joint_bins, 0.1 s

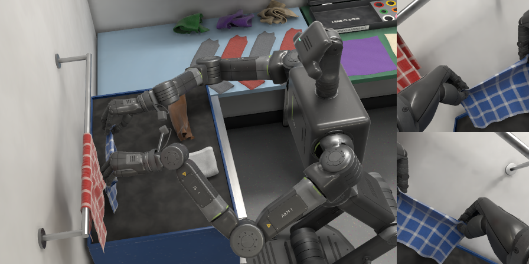R joints 75 28 -58 93 18 -61 60, 676 -89 1122, 61 16 -78, 79 1 62, 0, tips 14 36 124, 19 50 125, 4 47 125, -12 45 120, -27 49 109. L joints 65 20 -43 94 12 -66 48, 674 89 1121, 61 -15 -78, -79 -1 -61, 0, tips 14 -39 124, 22 -50 126, 4 -50 126, -12 -46 121, -28 -51 109. Torso joints 294. Base. Camera 464 1098 2286, -4 -70 -72, -99 13 -6

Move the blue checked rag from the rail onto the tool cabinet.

125 128 128 129 125 129 130 1 128 128 128 128 128 128 128 128 128 128 128 128 128 128 128 126 129 126 129 126 130 130 0 128 128 128 128 128 128 128 128 128 128 128 128 128 128 128 128 128 128 128
